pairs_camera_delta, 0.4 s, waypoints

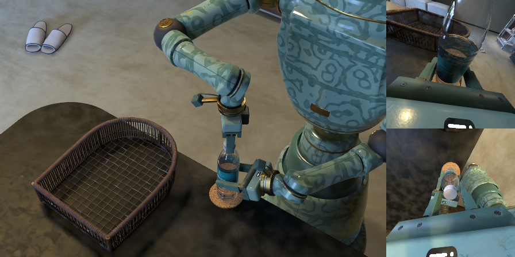R 95 33 1594, 1 69 73, -2 -73 69, 46. L 91 130 1698, -84 -10 53, 46 -64 61, 59. Camera 2164, -1 -69 -73

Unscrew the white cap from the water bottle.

R: position x=+0 y=+3 z=+3 | L: position x=+0 y=+1 z=+1 rotation rx=+0.0 ry=+0.0 rz=-0.1 grip=-5
